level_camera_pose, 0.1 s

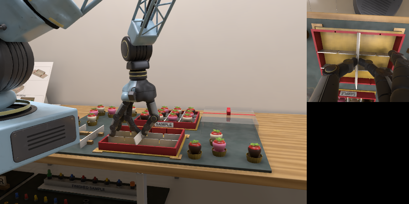R -47 288 901, 3 100 0, -97 3 24, 0, tips 0 -12 175, 30 95 176, 0 8 177, -30 99 175. Camera 353, 0 21 98, 100 2 0
R488572475503600500403503524000t500500500i500500500m500500500r500500500

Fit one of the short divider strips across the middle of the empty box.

R489572475493600502403493524000t500514493m500476487
